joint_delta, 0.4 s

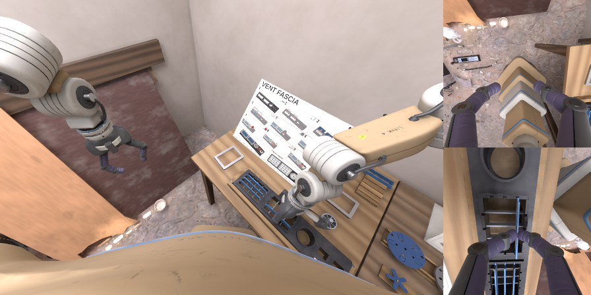R joints 90 22 -119 133 -64 -18 59, 213 -180 63, -6 6 -100, -72 69 8, 0, tips 0 -7 145, 0 7 146. L joints 111 50 -102 134 -84 12 -55, 293 298 209, 0 0 -100, 67 -74 0, 50, tips 0 34 146, 0 -33 147. Torso joints 568. Base. Camera 90 6 608, 58 4 -81, 8 -100 0

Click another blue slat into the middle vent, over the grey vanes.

R498504498500501498496500t500515492i500478488 L500500500500500500500499t500500500i500500500 B500500500
